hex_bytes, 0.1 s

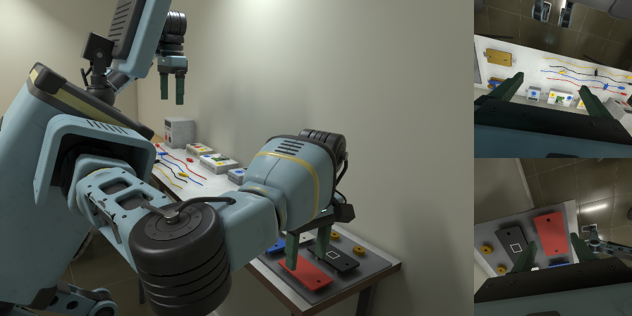R 150 349 531, 0 100 1, -84 1 -54, 66. L -190 119 980, 0 100 0, -54 0 84, 110. Base. Camera 402, 2 29 96, 100 -5 0

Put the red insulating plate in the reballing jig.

7FD801850800800800654800800800800800800000800800800
